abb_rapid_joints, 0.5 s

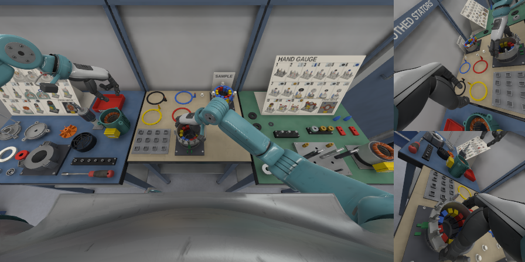R joints 34 11 -51 99 33 -72 -1, 418 36 91, -1 -1 -100, 54 84 -1, 96, tips 15 -17 120, 22 112 121, 5 110 124. L joints 67 71 -61 102 93 -59 -19, 481 324 253, 0 0 -100, -71 71 0, 14, tips 15 -26 125, 15 -68 126, 6 -43 74. Torso joints 391. Base. Camera 110 0 612, 51 0 -86, 0 -100 0
T_ROB_R: MoveAbsJ [34.3,11.0,-51.1,99.1,32.7,-72.3,-1.4], vmax, fine, tool0;
T_ROB_R: g_MoveTo 96.0;
T_ROB_R: Set_thumb [15.0,-17.1,119.9];
T_ROB_R: Set_index [21.6,111.6,120.9];
T_ROB_R: Set_middle [4.5,110.4,123.5];
T_ROB_L: MoveAbsJ [66.8,70.9,-60.8,102.3,93.4,-59.5,-18.8], vmax, fine, tool0;
T_ROB_L: g_MoveTo 14.3;
T_ROB_L: Set_thumb [14.9,-26.3,124.7];
T_ROB_L: Set_index [14.7,-67.7,126.0];
T_ROB_L: Set_middle [6.2,-43.3,74.2];
Set_torso [391.1];
Set_base [0.0,0.0,0.0];

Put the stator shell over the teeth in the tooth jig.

T_ROB_R: MoveAbsJ [32.1,10.9,-52.2,94.7,31.6,-66.7,-3.6], vmax, fine, tool0;
T_ROB_R: Set_thumb [14.0,-7.0,122.9];
T_ROB_R: Set_index [20.6,97.1,125.5];
T_ROB_R: Set_middle [4.9,100.2,125.1];
T_ROB_L: Set_thumb [15.0,-26.4,124.7];
T_ROB_L: Set_index [14.7,-66.6,125.9];
T_ROB_L: Set_middle [6.1,-43.5,73.9];
